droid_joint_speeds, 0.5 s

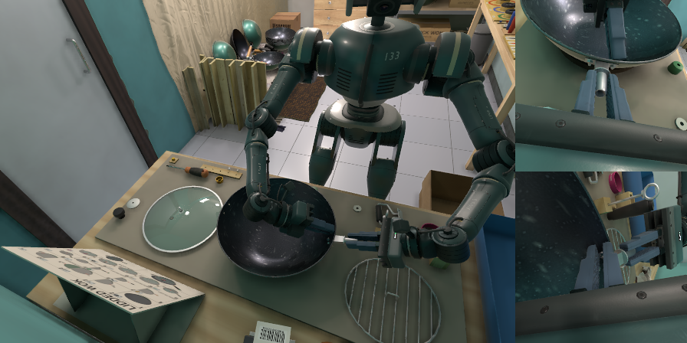R joints 69 12 -70 37 -50 82 4, 560 1 96, -28 85 -45, 0 47 88, 7. L joints 61 29 -63 59 -53 66 -82, 580 68 105, 0 -90 -43, -100 0 -1, 14. Torso joints 350. Base. Camera 1004 55 748, -63 -35 -69, -40 91 -10

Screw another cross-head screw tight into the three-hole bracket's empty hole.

[-0.10, 0.13, -0.04, 0.18, 0.30, -0.23, 1.70, 0.95, 0.00, 0.00, 0.00, 0.00, 0.00, 0.00, 0.00, 1.00, 0.000, 0.000, 0.000, 0.000]
